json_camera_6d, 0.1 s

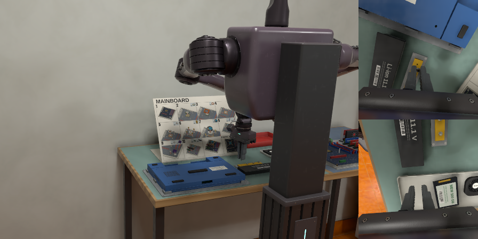R 482 131 1580, -3 97 24, -36 -23 90, 14. L 271 161 1574, -2 97 24, -59 -21 78, 7. Base. Camera 570, 2 -97 -24
{"right": {"position": [0.482, 0.131, 1.580], "rotation": [-0.931, 0.065, -0.359, -0.364, -0.232, 0.902], "gripper": 0.014}, "left": {"position": [0.271, 0.161, 1.574], "rotation": [-0.805, 0.122, -0.581, -0.593, -0.206, 0.779], "gripper": 0.007}, "base": [0.000, 0.000, 0.000]}

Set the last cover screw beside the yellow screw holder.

{"right": {"position": [0.482, 0.131, 1.580], "rotation": [-0.931, 0.065, -0.359, -0.364, -0.232, 0.902], "gripper": 0.014}, "left": {"position": [0.272, 0.170, 1.574], "rotation": [-0.805, 0.122, -0.580, -0.592, -0.206, 0.779], "gripper": 0.000}, "base": [0.000, 0.000, 0.000]}
